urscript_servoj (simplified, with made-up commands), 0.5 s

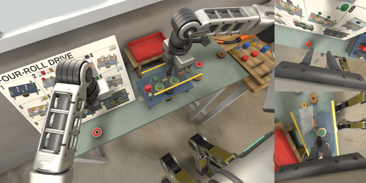R joints 109 12 -88 82 -73 98 -13, 437 0 157, 0 0 -100, -100 10 0, 13. L joints 108 57 -89 95 101 -105 33, 448 303 155, 1 0 -100, -11 -99 0, 43. Torso joints 323. Camera 211 267 624, 42 -20 -89, -51 -86 -4
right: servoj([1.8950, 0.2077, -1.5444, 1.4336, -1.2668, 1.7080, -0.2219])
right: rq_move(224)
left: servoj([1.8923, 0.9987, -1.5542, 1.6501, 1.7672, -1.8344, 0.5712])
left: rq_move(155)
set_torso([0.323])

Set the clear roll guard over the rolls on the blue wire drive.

right: servoj([1.8718, 0.1487, -1.5596, 1.3589, -1.2930, 1.6856, -0.2455])
right: rq_move(255)
left: servoj([1.8922, 0.9987, -1.5542, 1.6510, 1.7676, -1.8341, 0.5721])
